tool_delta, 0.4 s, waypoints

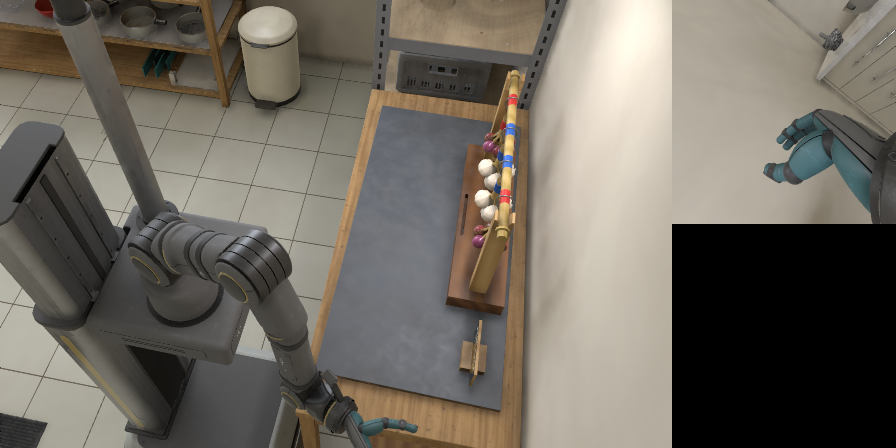R 119 1014 275, 98 -19 -2, 0 6 -100, 31, tips 13 17 104, 17 61 106, 4 61 105. Base. Camera 1219, 0 82 57, 100 0 0

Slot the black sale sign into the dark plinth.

R471478525533486494488t500509499i500494499m500496500
